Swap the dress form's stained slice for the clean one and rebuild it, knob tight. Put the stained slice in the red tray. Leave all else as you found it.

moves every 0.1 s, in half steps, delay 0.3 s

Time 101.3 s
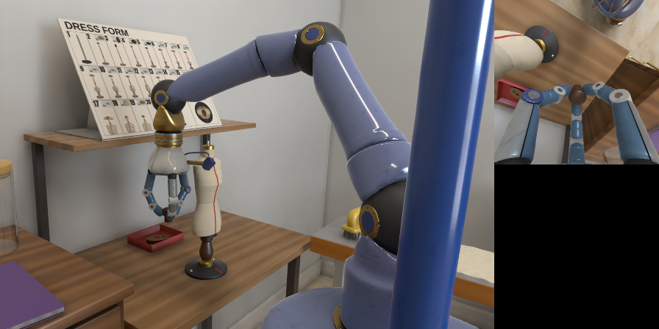C512 R458573463500600500444500417021t500483646i517510646m484509645e533487438

R544402542500438498500
R555412548500442498500
R563428557500452500500
R566450564500464500500
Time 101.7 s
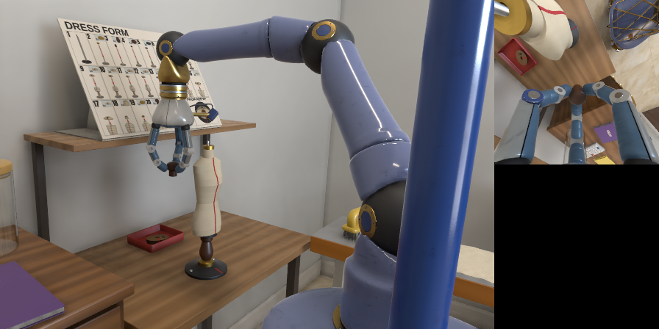C512 R460551469499600500487500401021t500483646i517510646m484509645e537486438

R553472558500476498500
R531490546
R515500529
hold
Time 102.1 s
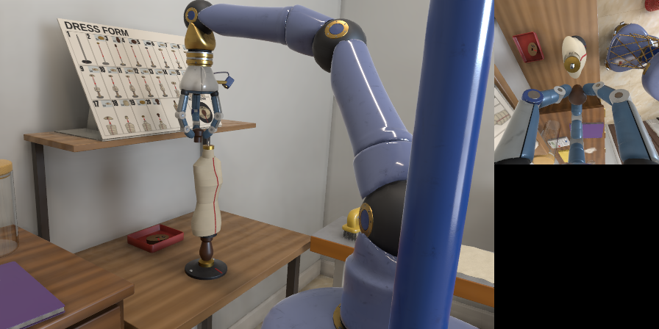C512 R473533482499600500529500404021t500483646i517510646m484509645e542486439

R502500502500500500500
hold
hold
R498502500
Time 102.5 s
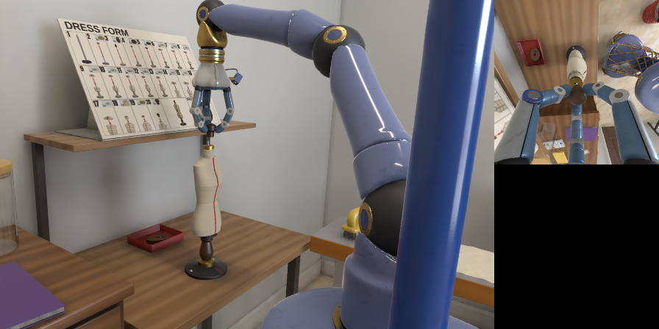C512 R478531489500600500533500406021t500483646i517510646m484509645e542488441

R496506499
R496510499
R496512499
R498512500
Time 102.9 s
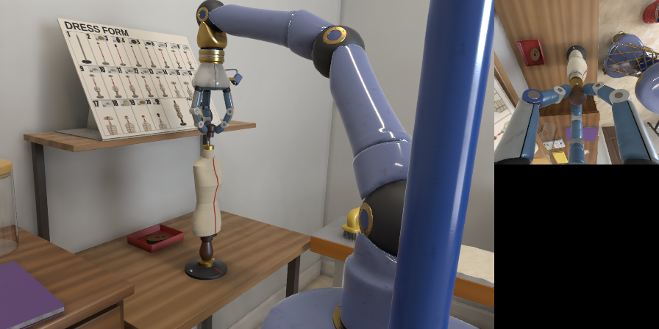C512 R477532489500600500533500406021t500483646i517510646m484509645e542488442

R498512500
R500508500
R500506500
hold
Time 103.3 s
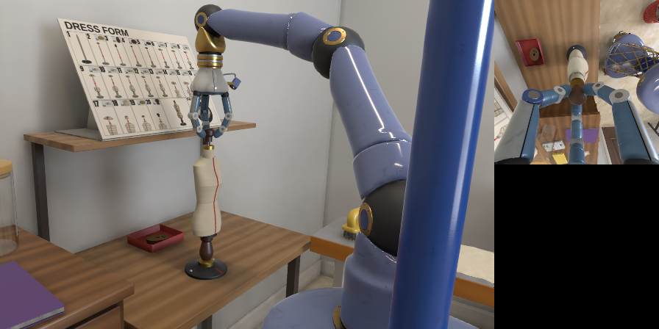C512 R477535489500600500533500406021t500483646i517510646m484509645e542489442

hold
R500502500500528500500
R500502500500562500500
R500502500500586500500e497494493
R500502500500604500500i476487486m522488487
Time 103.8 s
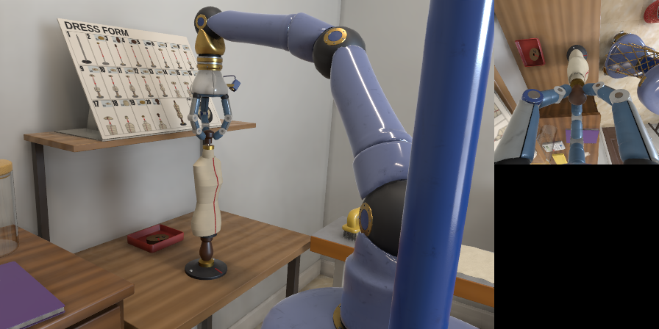C512 R477535489500600500533500406021t500483646i517510646m484509645e543489442

R500502500498612500500
R498504500498614500500
R498504500500614500500
R498502500500614500500
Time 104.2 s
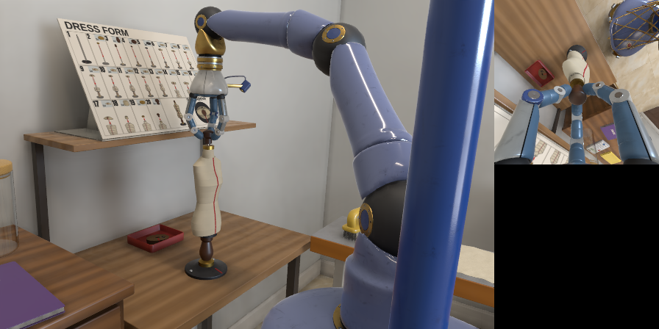C512 R477536489500600500483500401021t500483646i517509646m484510645e542487440

R498502500498614500500
R496504499498612500500
R496504499500614500500e491494490
R496504501500614500500
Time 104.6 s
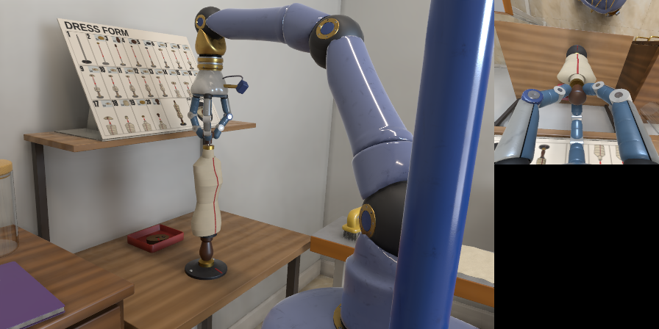C512 R477535489500600500408500460021t500482646i517509646m484509645e539484436

R496504501500612500500
R496504501500612500500
R496504501500612500500
R496504501500612500500
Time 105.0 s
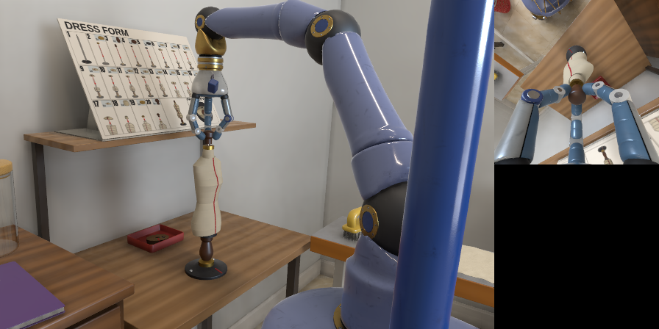C512 R477536489500600500410500544021t500482646i517509646m484509645e537483434

R496504501500612500500
R496504501500612500500e493498495
R496504501500614500500
R496504501500614500500
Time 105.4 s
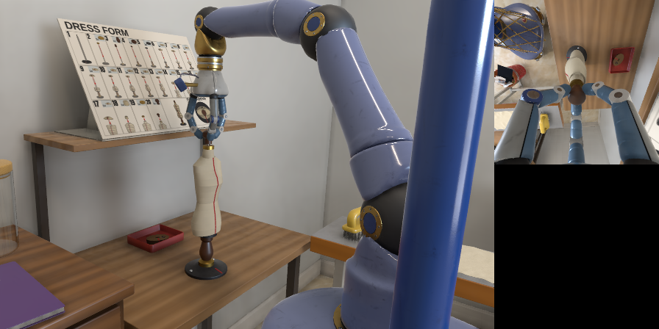C512 R477536488500600500475500597021t500482646i517509646m484509645e534481431

R496504501500612500500
R495504503500614500500
R497504504500614500500
R498504502500606500500
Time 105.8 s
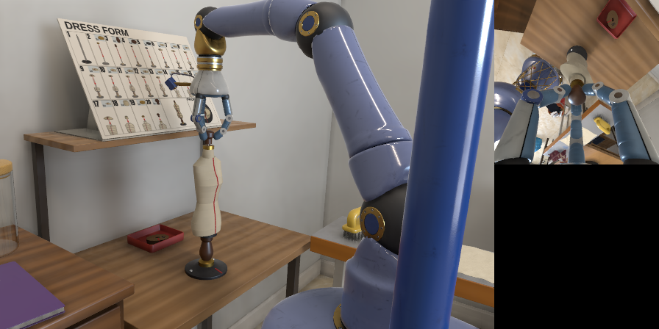C512 R477536488500600500549500587021t500482646i517509646m484509646e532481429

R498504502500566500500
R498504502500522500500
hold
hold
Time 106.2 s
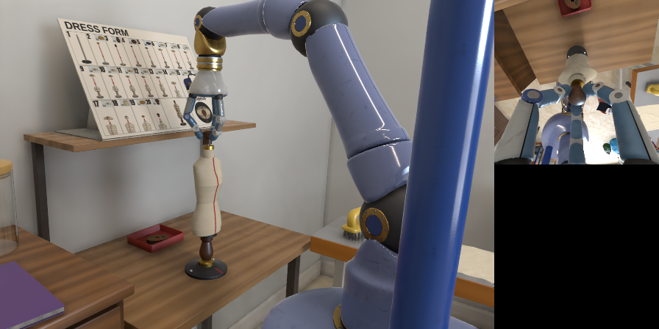C512 R477536488500600500599500511021t500482646i517510646m484509646e529480426

R498504502500496500500t500513494i482490490m517491491
R498504502500492500500t500505498i494496497m506497497
R498504502500486500500t500499500i501500500m500501500
R498504502500476500500t500499500i501500500m499501500
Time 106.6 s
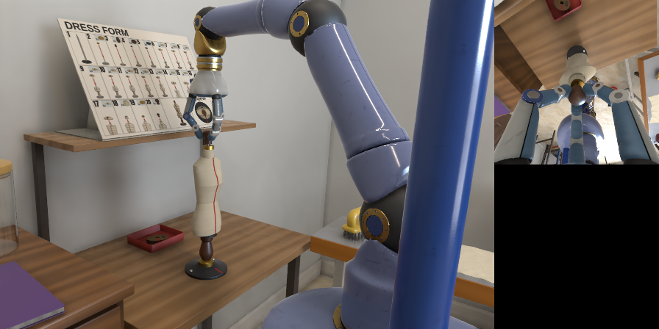C512 R477535488500600500600500501021t500482646i517510646m484509646e529480426

R500504502500458500500t500498500i502500500m499501500
R500502502500438500500t500497500i502500500m499501500
R500500500500414502500t500493500i505502500m497503500
R500498500500396502500t500492501i506503501m494504500e516502513
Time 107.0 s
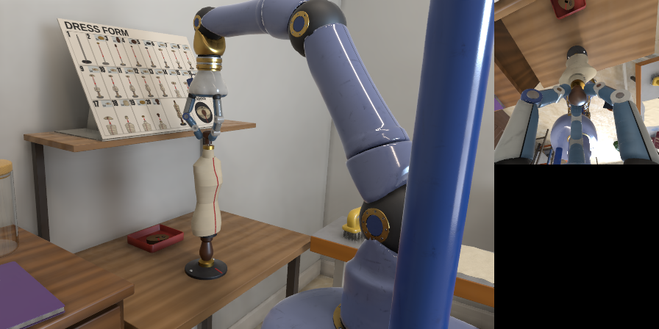C512 R477536489500600500599500512025t500481646i518511646m481510646e529480426

R500498500500390500500t500493501m494504500
R502498500500388500500i503502500m496502500
R500498500500388500500m499501500
R502496500502390500500t500499500i501501500
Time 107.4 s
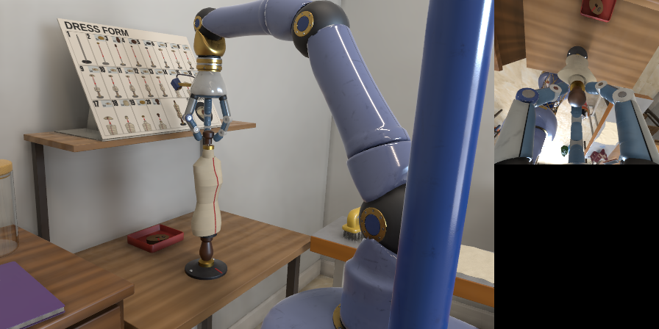C512 R477536489500600500573500568034t500475646i522512646m478513646e531481428

R500498500500388502500
R502498498500388500500
R502498500500388500500e516506515
R500498500500388500500
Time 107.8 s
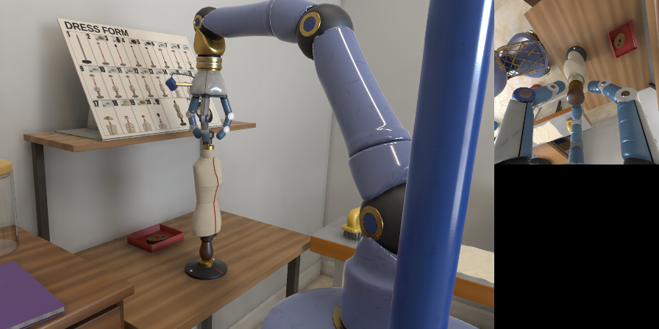C512 R477535489500600500496500600042t500471647i525514646m474515646e533481430

R500500502500390500500
R500500500500388500500
R500500500500388500500
R502500500500388500500
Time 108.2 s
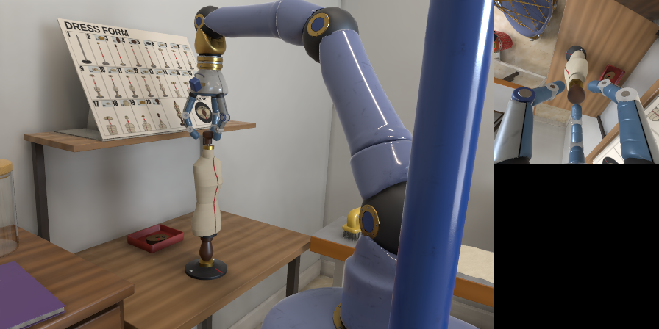C512 R477535489500600500421500561042t500471647i525515647m474515646e536482433

R500500498500390502500e515510517
R500500500500390502500
R502500500502388500500
R500500500502388500500
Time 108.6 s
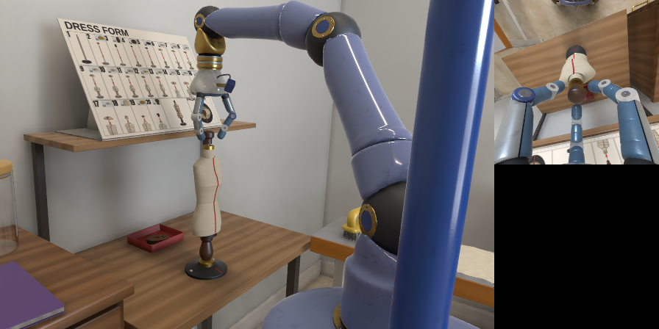C512 R477535489500600500402500479043t500471647i525515647m474515646e538484436

R500500500500388500500
R500500500500388500500
R500500500502390500500e511514518
R500500500502396500500
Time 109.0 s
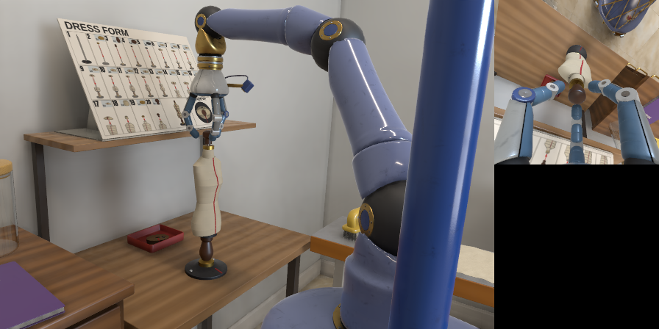C512 R477535488500600500452500412043t500471647i525515647m474515646e541486439

R502500500500436500500
R500500500500478500500
hold
R500500500
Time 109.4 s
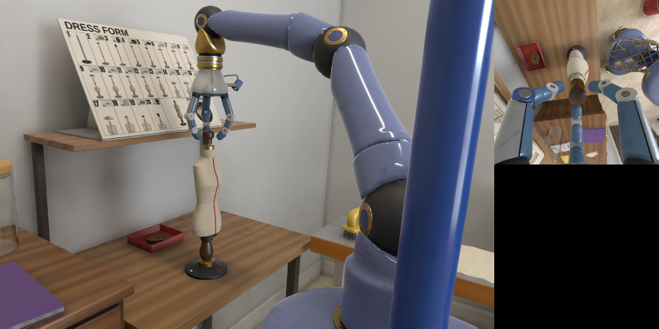C512 R477535489500600500534500406042t500471647i525515647m474515646e543489442

Rt500503500i498498500m502499500
R500498498500504500500t500509500i493496500m507496500
R500498500500506500500t500507500i495497500m505497500
R500500500500508500500t500510497i487493495m512493496
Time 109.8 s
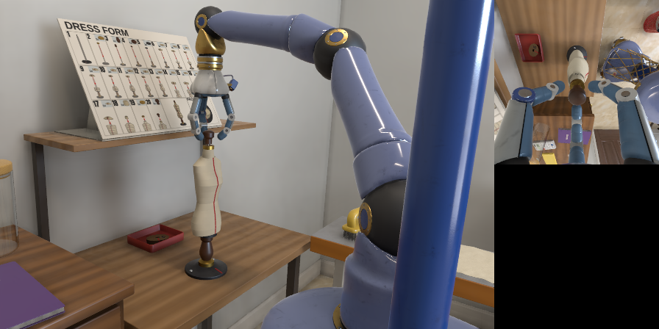C512 R477535489500600500543500410042t500471647i525515647m474515646e543489443

R500500500500508500500t500502500i498499500m501499500
R500500500500506500500t500503501i497498501m503498501
R500498500500506500500t500510496i487493494m513492494
R500500500500508500500t500522487i472484480m528484481
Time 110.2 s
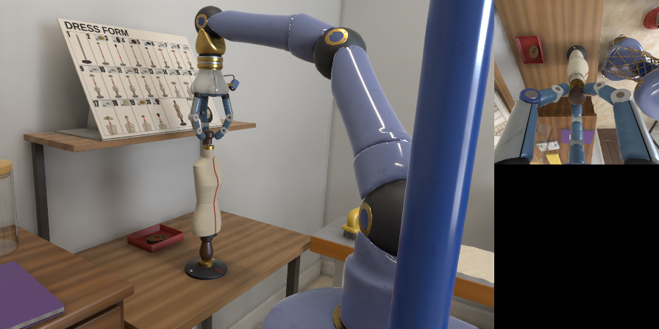C512 R477535489500600500538500408024t500480646i517510645m482511645e543489443

R500500500500510500500t500519489i476486483m524486484
R500498500500518500500t500514492i480489487m519489488
R500498500500534500500t500513493i481490489m518489489
R500498500500554500500m517489490
